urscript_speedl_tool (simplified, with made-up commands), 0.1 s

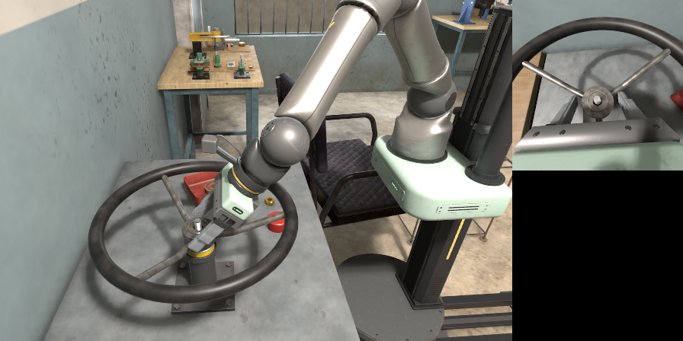R -102 427 479, -66 75 -5, -8 0 100, 76. Base. Camera 589, 0 54 84, 100 0 0

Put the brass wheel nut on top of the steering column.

speedl(in_tool([0.039, -0.002, -0.041, 0.00, 0.00, 0.00]), a=5)
rq_move(79)
set_base([0.000, 0.000, 0.00])
